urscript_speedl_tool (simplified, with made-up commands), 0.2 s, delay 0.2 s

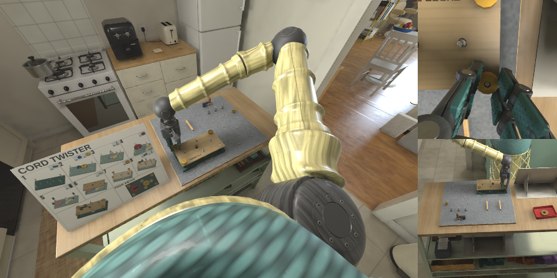R -170 602 470, 0 100 0, -98 0 -22, 23. Base. Head -36 50. Camera 1593, 0 76 65, 100 0 0

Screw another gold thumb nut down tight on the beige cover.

speedl(in_tool([-0.001, 0.000, 0.002, -0.01, -0.01, 1.87]), a=5)
rq_move(255)
set_base([0.000, 0.000, 0.00])
set_head([0.00, 0.00])
